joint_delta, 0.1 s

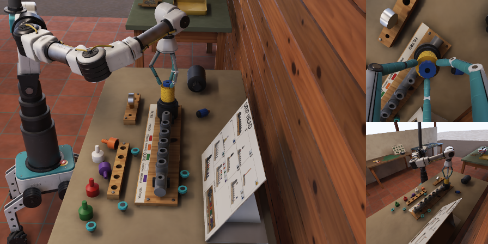R joints 102 62 -81 85 -89 104 -144, 565 -370 178, 0 0 -100, 97 -23 0, 46, tips 0 -29 200, 26 14 199, -25 15 200. Torso joints 269. Base. Camera 132 -1836 1024, 27 78 -56, 95 -31 2

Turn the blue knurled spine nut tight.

R500500500499500500483499t500500500i499499500m500500500 B500500500
